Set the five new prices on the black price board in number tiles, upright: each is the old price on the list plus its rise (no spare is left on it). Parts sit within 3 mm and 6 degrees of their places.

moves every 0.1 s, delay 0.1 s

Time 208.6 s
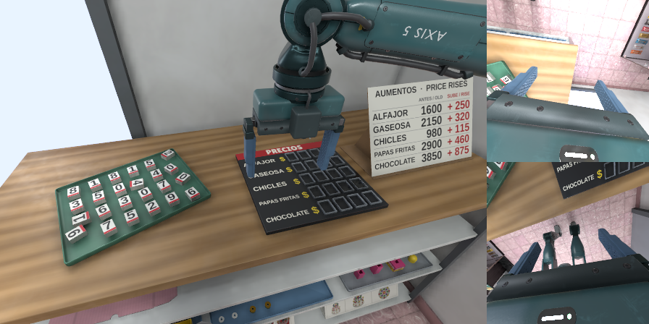C539 R518564321500600500599500513110e590519304 L344581288500600500401500486110e419526296 E491538

hold
B502499496
B505495487
B510490474
B516485461
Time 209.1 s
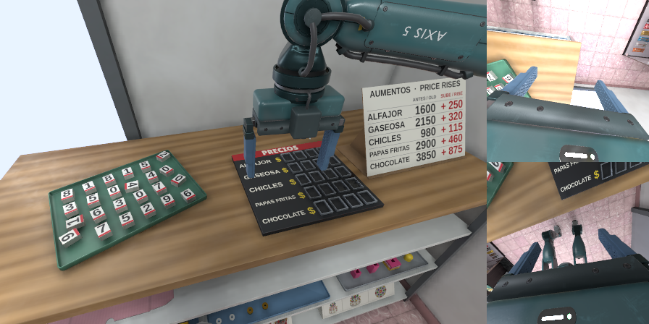C539 R518563322500600500599500513110e589519304 L344582288500600500401500486110e419526295 E491538

B521481450
B524477441
B526474434
B528471428
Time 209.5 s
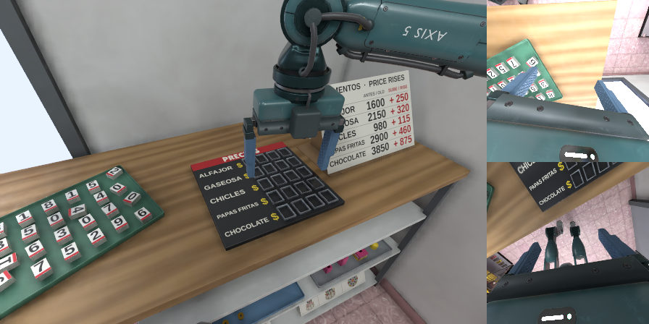C539 R518564321500600500599500513110e587519304 L344582288500600500401500486110e417526292 E491538

B529471426
B529471426
B528472428
B527473432
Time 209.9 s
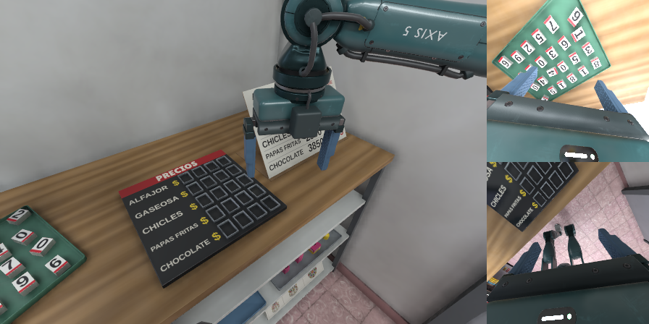C539 R518564321500600500599500513110e587519304 L344581288500600500401500486110e416526292 E491538

B524476438
B521480447
B517484458
B512489470
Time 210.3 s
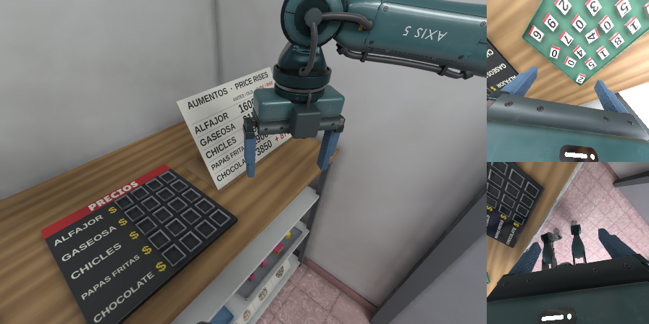C539 R518564321499600500599501513110e588519304 L344581288500600500401500486110e417526294 E491538

B507494483
hold
hold
hold
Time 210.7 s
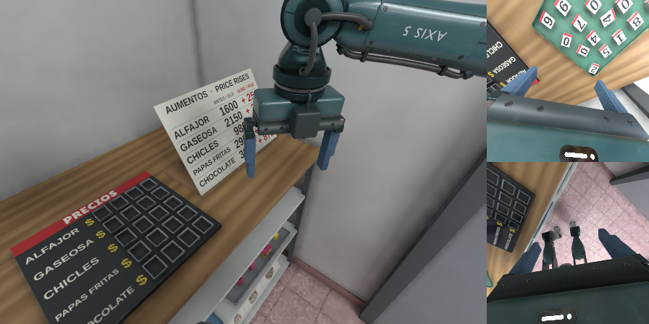C539 R518564321499600500599501513110e590519303 L344581288500600500401500486110e419526296 E491538

hold
hold
E505500
E525501
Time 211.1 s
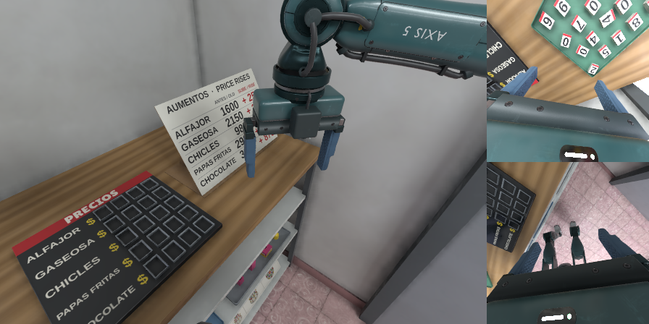C539 R518564321500600500599500513110e590519303 L344581288500600500401500486110e419526296 E491538

E556502
E590504
E615505
E627505
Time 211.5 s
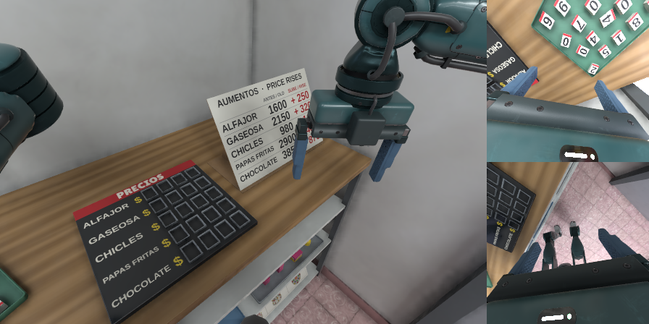C539 R541563313500600500599500487110e607519277 L365581325500600500401500512110e440526314 E506539

E623504
E603504
E570503
hold
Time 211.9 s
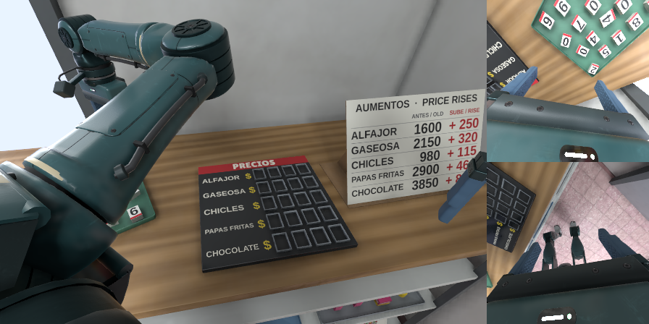C540 R579563282500600500580500441110e618518218 L430581378500600500419500559110e490526332 E535540

hold
hold
hold
hold
hold
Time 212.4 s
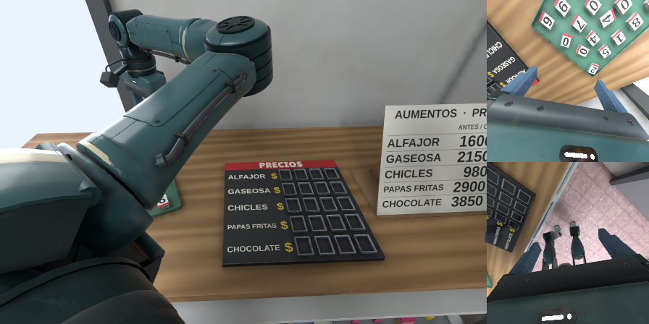C541 R583563275500600500575500434110e617518208 L443580383500600500424500566110e499526332 E540540

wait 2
L498500500
L495500499500499501500
L492500499500499503500
L489499499500498504500e499510503
L487499498500498504500e498513504
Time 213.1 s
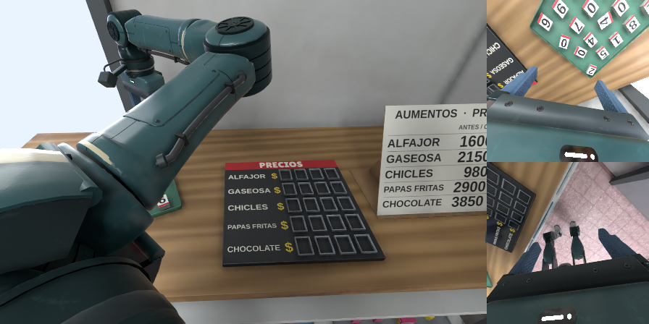C541 R583563275500600500575500434110e617518208 L442580383498600500424499565110e499526332 E540540

L484499497499498505500e497512504
L482498497499497506500e498513503
L480496497500497507500e497516504
L477495496500497508500e496518504
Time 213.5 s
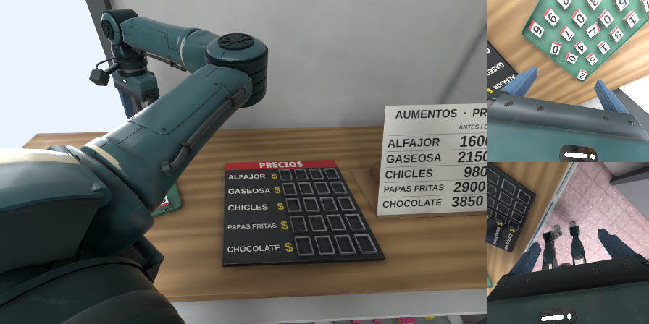C541 R583563275500600500575500434110e617518208 L435580382490600499422493562110e498532334 E540540

L475494496499497510500e495519504
L475492496499497511500e493521505
L474490496500497511500e492524504
L474488495500498512500e491525504
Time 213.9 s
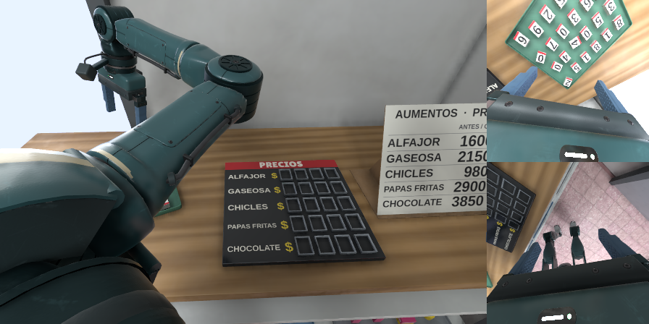C541 R583562275500600500575500434110e617518208 L424576380476597498421482558110e496540336 E540540

L475486495499498514500e490527503
L477483496499498515500e489528502
L478480497499499516500e487529501
L480479498499500517500e486530500
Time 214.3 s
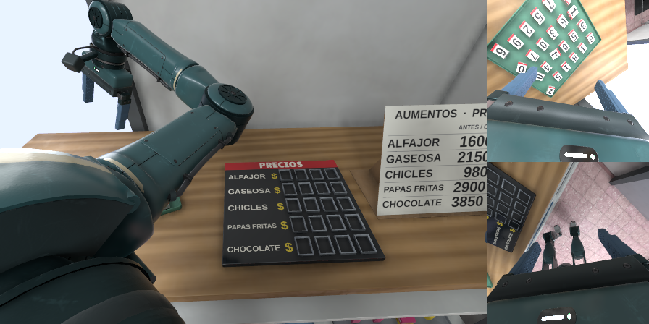C541 R583563275500600501575500434110e617518208 L413570378457590497424466556110e491552337 E540540

L484477499498501518500e484533498
L489476500498502519500e482533497
L493476502497503521500e481533495
L498476504496504521500e479532494
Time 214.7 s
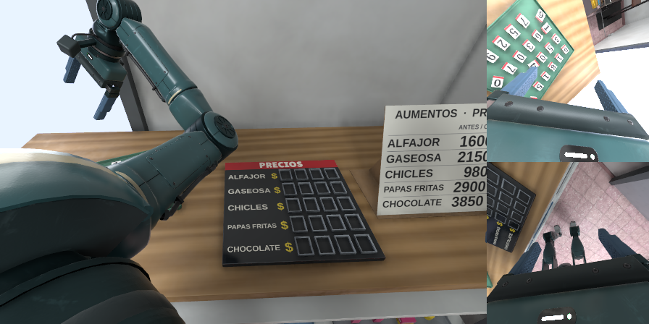C541 R583563275500600500575500434110e617518208 L406560378434575496437448558110e484565337 E540540

L502477506496505522500e476532492
L505479507495505524500e473531490
L507481509494506525500e469530489
L508482510493507526500e465528488
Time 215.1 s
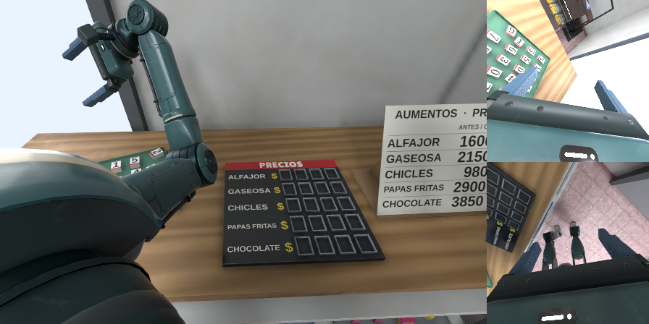C541 R583563275500600501575500434110e617518208 L407550380412548497462434565110e474579334 E540540

L507482511492508528500e461525486
L506481513491508531500e457520485
L507480515491508533500e453515484
L509478518491509535500e450509484
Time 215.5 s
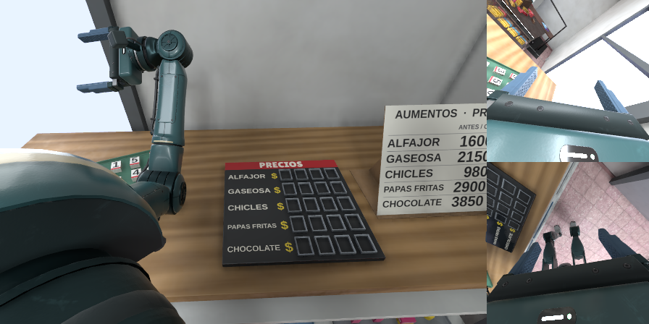C541 R583563275500600501575500434110e617518208 L411542385400506505500434575110e457590328 E540540

L514478520490510537500e448503484
L521480523488511538500e447496484
L529484526486513540500e448490484
L538490528485514542500e449482485
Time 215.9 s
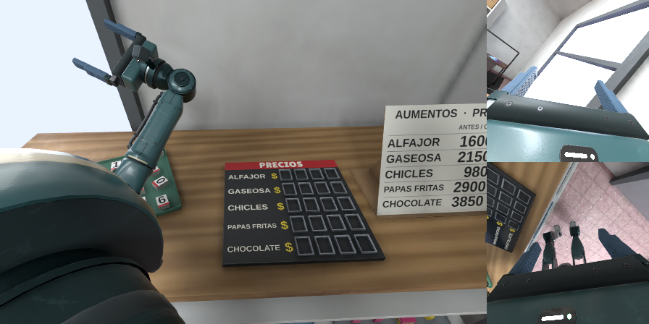C541 R583563275500600500575500434110e617518208 L418533394414454523543458580110e434591322 E540540

L549498529484514545500e451473488
L559508529483515549500e455465491
L565519526482515551500e461457495
L568529522482513553500e468451500
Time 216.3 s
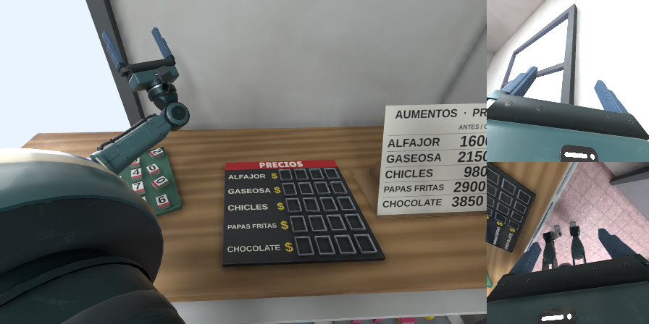C541 R583563275500600500575500434110e617518208 L439532406468420551569518571110e413580317 E540540

L568540516484512555500e477449504
L565549508488511557500e486446508
L559551498496510560500e495445512
L547540488509509557500e501453511
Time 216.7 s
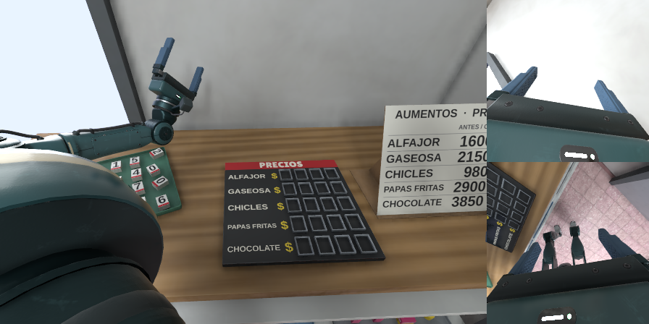C541 R583563275500600500575500434110e617518208 L468549413542439567536579549110e403559319 E540540

L533519481522509547500e503467507
L524501476529510536500e502476505
Re499498500 L519493473532512528500e501485502
L514492472533513523500e499491500
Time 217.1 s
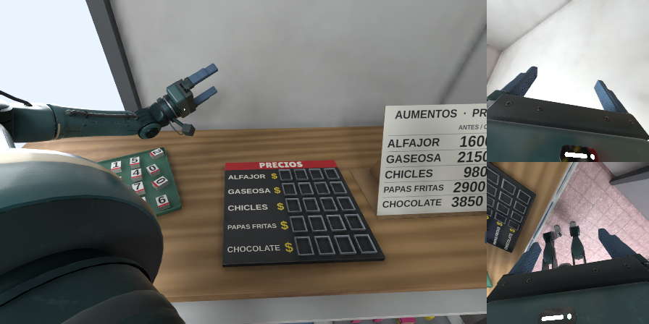C541 R583563275500600500575500434110e617518208 L484560405583469547486569571110e403544322 E540540

L510495472533513521500e498494499
L507501473533513521500e498495499
L503507475532513520500e498496498
L498513477530513520500e497496498
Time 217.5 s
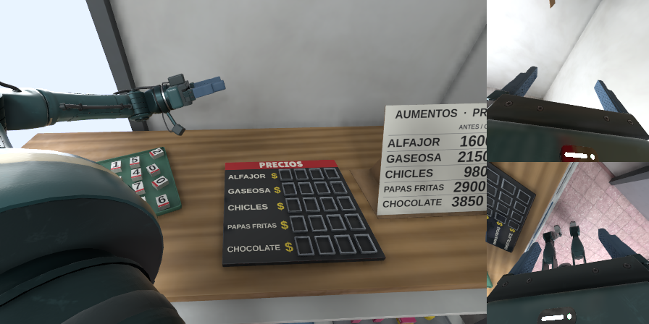C541 R583563275500600500575500434110e617518208 L488558393597483517487520597110e403540322 E540540

Re500500500 L493517480528512520500e497497497
L488519484527512520500e496498497
L483522487525512520500e496498497
L480525491523512520500e497498497
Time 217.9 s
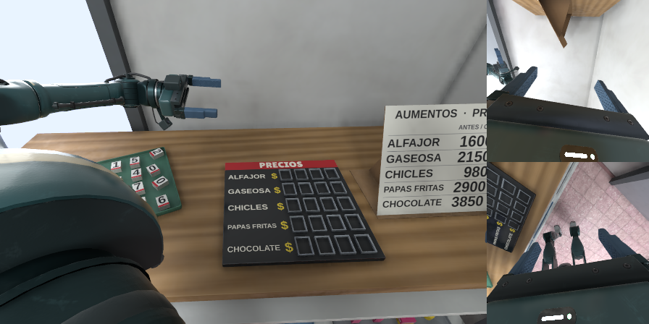C541 R583563275500600500575500434110e617518208 L485565384599510496506475597110e402538320 E540540

L476525494522512521500e496499497
L472525497520511521500e496499496
L469524499518510520500e497498497
L467524500516510520500e496499496
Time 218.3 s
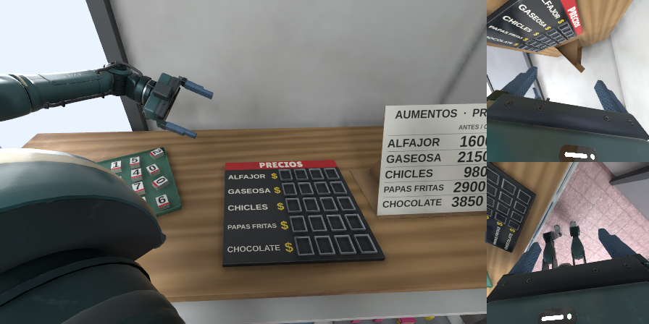C541 R583563275500600500575500434110e617518208 L474576381590542488534451580110e400538319 E540540

L465522502515510520500e496501496
L463520504513509519500e496502497
L462519505511508519500e497502497
L462517505510507518500e496502497
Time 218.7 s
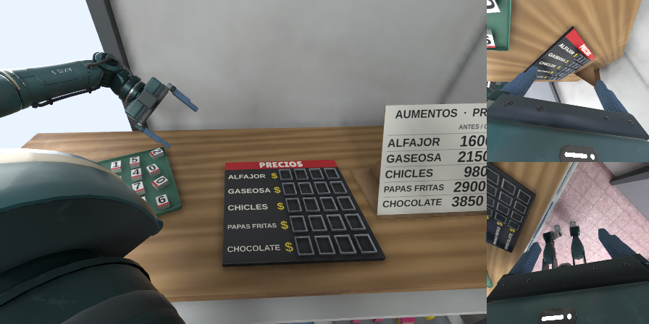C541 R583563275500600501575500434110e617518208 L458586382572569489559448561110e399538317 E540540

L462515505509507518500e497501496
L462512505508506517500e496502498
L463511504506506516500e497503497
L464509504505505515500e497503498
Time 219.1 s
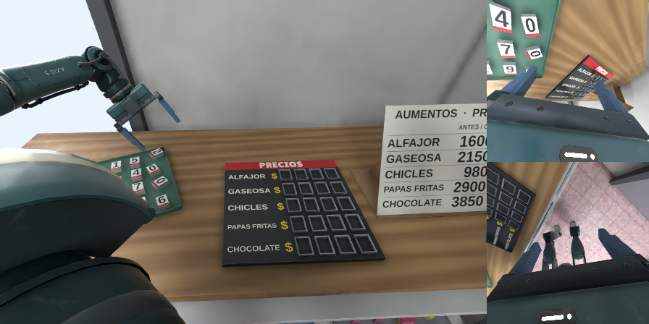C541 R583563275500600500575500434110e617518208 L442593384550586493578459547110e398539316 E540540

L466507504505504515500e497503499
L468505504504504514500e498503498
L470505503503504513500e498502499
L472504502502503512500e498502498
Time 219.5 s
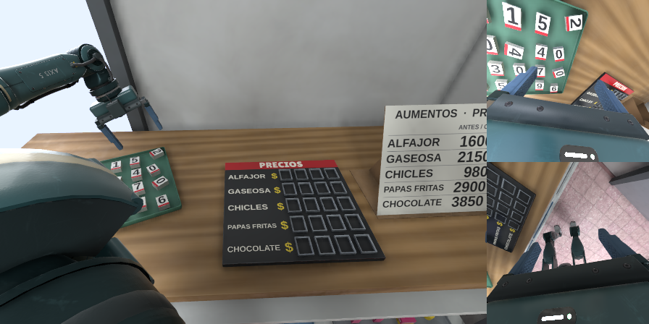C541 R583563275500600500575500434110e617518208 L426596386530595497588474539110e397540315 E540540

L475502502502502511500e498502498
L477502501501502510500e498502498
L479501501501502508500e498502499
L481501501501502507500e498502499
